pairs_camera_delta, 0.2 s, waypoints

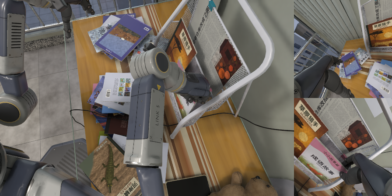R 136 4 618, 14 59 80, 94 -33 8, 0, tips 15 45 122, 24 60 124, 7 59 124, -10 43 56, -22 41 51. L -218 -245 655, 3 42 91, -52 78 -34, 96, tips 15 12 123, 21 -106 124, 4 -106 125, -13 -107 122, -28 -104 102. Camera 851, -4 -42 -91

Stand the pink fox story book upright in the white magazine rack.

R: position x=+0 y=+1 z=+2 rotation rx=+0.2 ry=-0.1 rz=+0.0 thumb thumb_x=+0 thumb_y=+25 thumb_z=-15 index index_x=-2 index_y=-14 index_z=-6 middle middle_x=-1 middle_y=-13 middle_z=-6 ring ring_x=+0 ring_y=+0 ring_z=+0 little little_x=+0 little_y=+0 little_z=+1 | L: position x=+0 y=+0 z=+0
